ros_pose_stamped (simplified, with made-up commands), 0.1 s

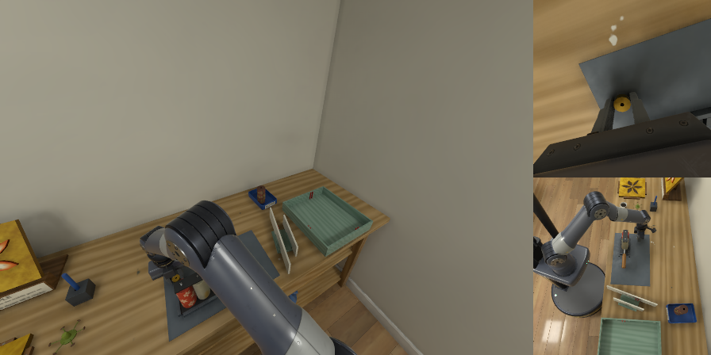R 456 386 837, 0 0 -100, 27 -96 0, 30. Base. Camera 28 134 1529, 81 -20 -55, -23 -97 0
pose: {position: {x: 0.4557, y: 0.3855, z: 0.8374}, orientation: {x: 0.991, y: 0.137, z: -0.001, w: 0.000}}
gripper: {position: 0.0302}
base: {forward: 0.0000, left: 0.0000, turn_left: 0.000}

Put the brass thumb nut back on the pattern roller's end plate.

pose: {position: {x: 0.4557, y: 0.3855, z: 0.8375}, orientation: {x: 0.991, y: 0.137, z: -0.002, w: 0.000}}
gripper: {position: 0.0138}
base: {forward: 0.0001, left: 0.0000, turn_left: 0.000}
